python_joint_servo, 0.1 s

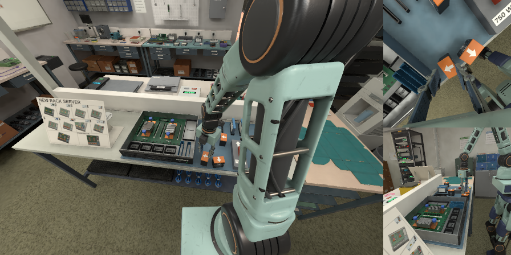R joints -9 17 0 132 0 31 47, 371 52 107, 0 0 -100, -62 -79 0, 44. Torso joints 442. Base. Head -1 47. Camera 0 134 698, 68 -1 -73, -2 -100 0
arm.servo_j([-0.152, 0.296, -0.002, 2.308, 0.001, 0.542, 0.814])
arm.gripper.move(0.044)
torso.move(0.442)
base.move(0.000, 0.000, 0.000)
head.move(-0.018, 0.820)

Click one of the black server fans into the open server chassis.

arm.servo_j([-0.124, 0.293, 0.028, 2.314, -0.018, 0.539, 0.688])
